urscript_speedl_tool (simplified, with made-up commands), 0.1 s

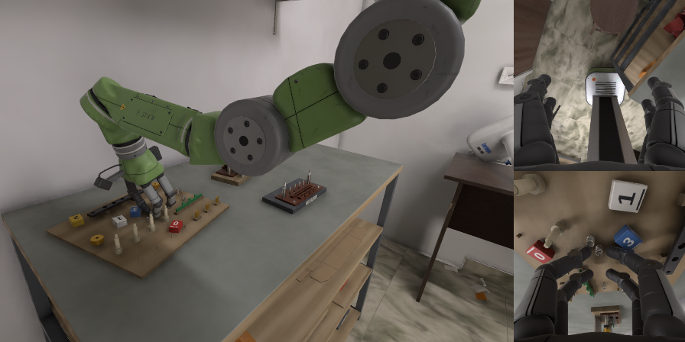R -216 327 563, 17 96 24, -82 0 58, 19, tips 18 -18 147, 18 17 147, -18 17 147, -18 -17 147. L -255 166 65, 0 100 0, 16 0 99, 126, tips 18 74 147, 18 -74 147, -18 -74 147, -18 74 147. Base. Camera 357, 2 37 93, 100 -6 0

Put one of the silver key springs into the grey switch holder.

right: speedl(in_tool([0.000, 0.000, 0.000, 0.00, 0.00, 0.00]), a=5)
right: rq_move(219)
right: set_thumb([0.000, 0.032, -0.002])
right: set_index([0.000, -0.027, 0.000])
right: set_middle([0.000, -0.027, 0.000])
right: set_ring([0.000, 0.027, 0.000])
left: speedl(in_tool([0.000, 0.000, 0.000, 0.00, 0.00, 0.00]), a=5)
left: rq_move(0)
left: set_thumb([0.000, 0.000, 0.000])
left: set_index([0.000, 0.000, 0.000])
left: set_middle([0.000, 0.000, 0.000])
left: set_ring([0.000, 0.000, 0.000])
set_base([0.000, 0.000, 0.00])
